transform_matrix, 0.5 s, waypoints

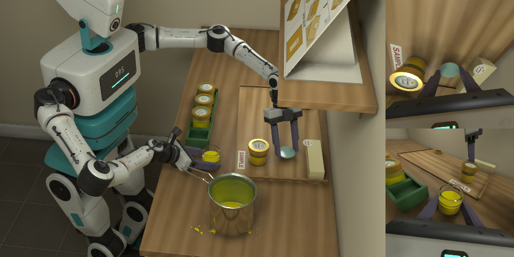R 452 81 21, 50 71 -50, 82 -58 -1, 67. L 680 229 44, 29 -24 -93, 64 77 0, 61. Base. Camera 1087 -1220 1290, -38 69 -61, 88 47 -1
right matrix: 0.294 0.817 0.496 0.452 0.409 -0.576 0.708 0.081 0.864 -0.005 -0.504 0.021; gripper: 0.067
left matrix: -0.710 0.643 0.286 0.680 0.596 0.766 -0.241 0.229 -0.374 -0.001 -0.927 0.044; gripper: 0.061
base: 0.000 0.000 0.000

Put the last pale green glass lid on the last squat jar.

right matrix: 0.294 0.816 0.497 0.453 0.409 -0.577 0.707 0.081 0.864 -0.005 -0.504 0.020; gripper: 0.054
left matrix: -0.711 0.642 0.287 0.623 0.595 0.767 -0.241 0.187 -0.375 0.000 -0.927 0.124; gripper: 0.052
